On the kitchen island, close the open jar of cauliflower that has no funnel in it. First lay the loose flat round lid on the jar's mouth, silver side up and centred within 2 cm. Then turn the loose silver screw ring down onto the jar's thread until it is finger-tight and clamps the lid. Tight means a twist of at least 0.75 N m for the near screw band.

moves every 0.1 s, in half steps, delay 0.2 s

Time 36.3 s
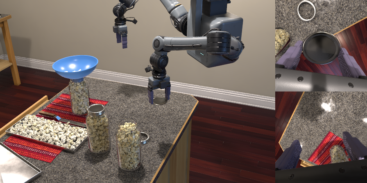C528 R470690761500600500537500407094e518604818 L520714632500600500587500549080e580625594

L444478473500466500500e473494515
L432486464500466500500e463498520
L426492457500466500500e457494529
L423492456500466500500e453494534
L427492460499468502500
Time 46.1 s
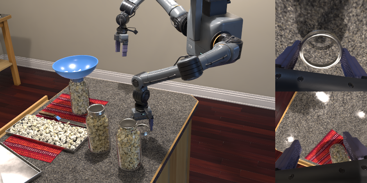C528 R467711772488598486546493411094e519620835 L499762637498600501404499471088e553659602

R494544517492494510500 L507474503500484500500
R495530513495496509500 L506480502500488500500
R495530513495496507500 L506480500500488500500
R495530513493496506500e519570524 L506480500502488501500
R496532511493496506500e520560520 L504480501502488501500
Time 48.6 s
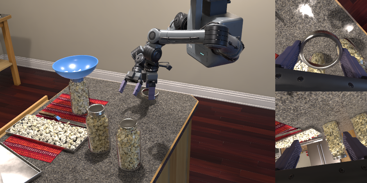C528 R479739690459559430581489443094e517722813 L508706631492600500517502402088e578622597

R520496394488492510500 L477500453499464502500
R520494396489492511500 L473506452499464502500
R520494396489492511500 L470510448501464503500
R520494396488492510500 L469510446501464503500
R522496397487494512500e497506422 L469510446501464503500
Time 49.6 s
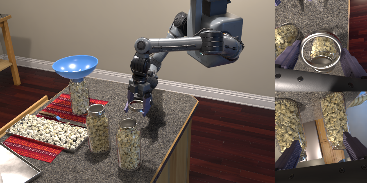C528 R490736631461535415590497457094e517731768 L493709603490599497577506436088e572629596

R509496401490494509500e506478415 L468510448499466502500
R498498414493496506500e505472423 L471510446501464503500
R485498430e506472432 L474508454501468503500
R478502440 L484506475499482502500e483516504
R477502449
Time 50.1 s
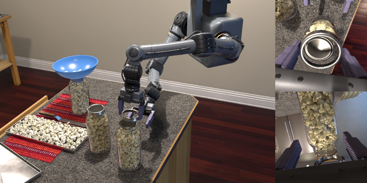C528 R492735608463526411592500461094e519726749 L486712590491599495592507462088e566631599

R485502473
hold
hold
hold
R497500497 L500512500499500504500e507520486
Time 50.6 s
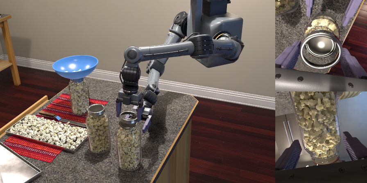C528 R488735599463526411592500461094e520721738 L484712588490599494594507466088e564633600

R498500495 L498524499495500507500e519540473
R498500493 L501526498496500505500e515536478
R498500493 L501518498
R496498494 L495510496
R495500496 L493504497
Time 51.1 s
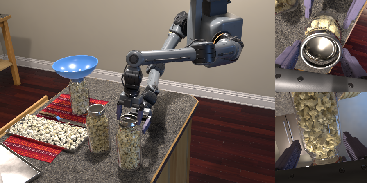C528 R488736598463526411592500461094e520721737 L484717588487599492594510466088e566639596

R498500495 L493504497
R498500495 L493504495
L498508495505498493500
L501510498508498484500
L501510498509500482500
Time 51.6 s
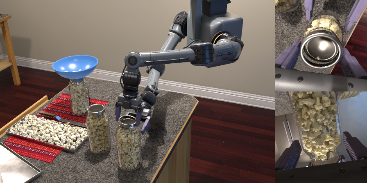C528 R487735597463526411592500461094e520720735 L483718587488599493594509466088e564640597

L503508499507500486500e453496540
L504508500504500489500
hold
hold
hold
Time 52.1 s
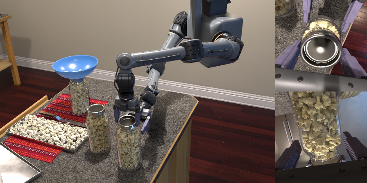C528 R487735597463526411592500461094e520720735 L483718587499600501594501467087e554640605

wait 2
L502506501
L501504503
L500504504
hold
L500504504
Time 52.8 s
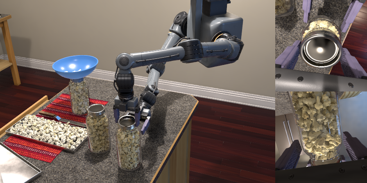C528 R487735597463526411592500461094e520720735 L483718587500600500594500467087e554640606

hold
hold
hold
R497500497 L499506502
R493500491 L499512502
R493500489 L503512503
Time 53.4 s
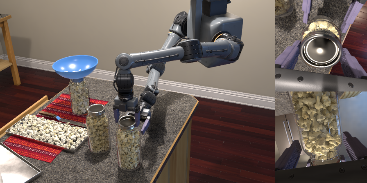C528 R487735597463526411592500461094e520720735 L483719588500600500594500467087e553640606

R495500492 L504510506500508500500
R494500493500498500500 L502508507502546501500
R494500493500496500500 L502508507502588501500
R493500495500494500500 L503508510503608499500e503484503
R493500495500494500500 L503508510503610499500e502478507
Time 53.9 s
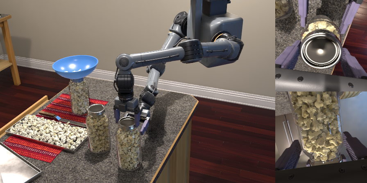C528 R486735595464526411593500462094e520718734 L483720588500600499584500446087e554640606

R493500495500494500500 L503508510503610499500e501476509
R493500495500494500500 L503508510501612498500e499484508
R493500495500494500500 L503508510501612498500e499494504
R493500495500494500500 L503508510501612498500e497500501
R493500495500494500500 L503508510501612498500e497502501
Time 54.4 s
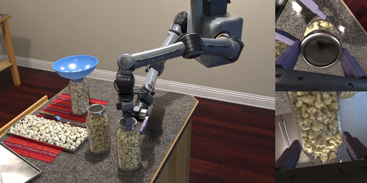C528 R485735595469526409594499467094e518718735 L483720587499600499497499400087e555635607

R493500495502494501500 L503508510501612498500e497502501
R491500495502494501500 L503508510501612498500e497502501
R491500495499494502500 L503508510501610498500e500502500
R491500495499494502500 L502508511500610500500e501502498
R489500494500494500500 L503508510500612500500e501502498
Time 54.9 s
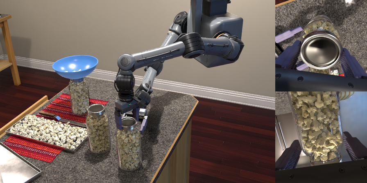C528 R485735596473526407596500472094e517717736 L483720587499600500418500443087e554635607

R489500494500494500500 L503508510500612500500e501502496
R489500494502496501500 L503508510500612500500e501502496
R489500494502496501500 L503508510501612498500e501502498
R487500495500496500500 L503508510501612498500e501502498
R487500495500496500500 L505508510501610498500e498502499
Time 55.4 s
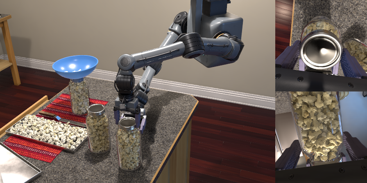C528 R485735596479526406598500478094e515716736 L483721587499600499409500542087e555635607

R487500495500496500500 L505508508501610498500e501502498
R485500494502496501500 L505508508501612498500e501502498
R483500494502498501500 L506508507501612498500e501502498
R482502496499498502500 L506508507499610497500e503500499
R480502497499500502500 L508508507499610497500e503502497
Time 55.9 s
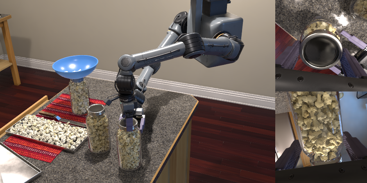C528 R484735596486526405599499485094e513713736 L483721588499600500501500600087e555635607

L508508507499612497500e503502497
R478502496 L509508505498610499500e503496497
L509508505498604499500e506496496
L508508507498594499500e503496497
L506508507501578498500
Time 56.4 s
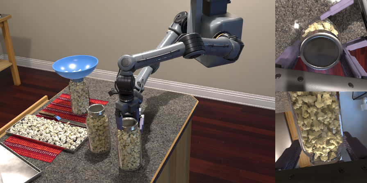C528 R484735596490525404599500489094e512712735 L483721588499600500586501551087e555634607

L506508507501564498500
R477502498 L508508507501550498500
L511508506501540498500
R480502497 L511508506501532498500
L511508506501526496500
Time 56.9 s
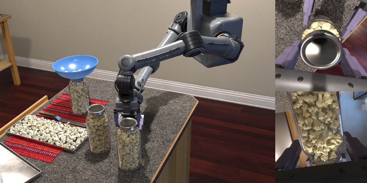C528 R484735596488525404599500488094e513712735 L483721588499600499600501500087e555633608

hold
hold
hold
hold
hold
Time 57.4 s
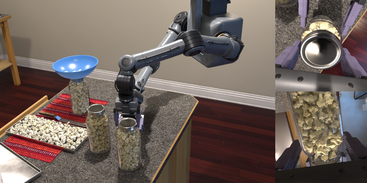C528 R484735596488525404599500487094e513713735 L483721588499600499599501488087e555632608

R491502507 L507504505503506497500
R499500515 L501500503503502497510
R501500513 L500500500501498498500
hold
hold
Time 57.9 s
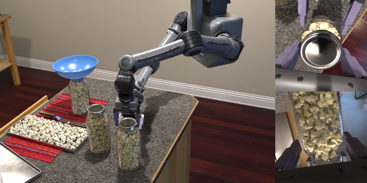C528 R483735597486526404599500486094e512714737 L483721588499600500599501488087e554632608

hold
hold
R501500503 L500498500
R503500520 L501486498
R505502543 L501470498
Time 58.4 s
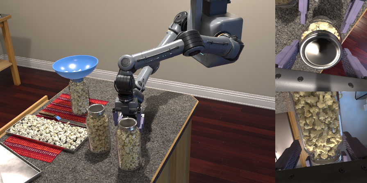C528 R484735598486526404599500486094e512714738 L483721588500600500599500488094e554632609

R505502560 L500448500
R507500562 L499430502
R508500559 L501434503500498500500
R507500550e489512553 L501466503
R506500530e491504531 L501494503500500500500
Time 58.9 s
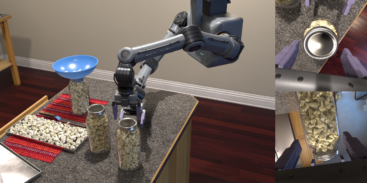C528 R485735610486526404599500486094e511720750 L483710588500600500599500488094e555627611

L500502500
hold
hold
hold
hold
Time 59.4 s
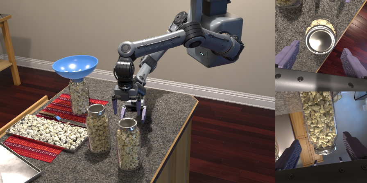C528 R487735616486526404599500486094e509722758 L483706588499600500599500489094e556624613

hold
hold
hold
hold
hold
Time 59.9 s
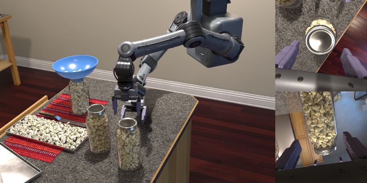C528 R487735616486526404599500486094e509722758 L483706588500600500599500489094e555624613

hold
hold
hold
hold
hold
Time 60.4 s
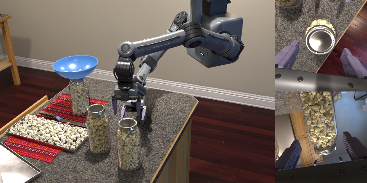C528 R487735616486526404599500486094e509722758 L483706588500600500599500489094e555624613

done
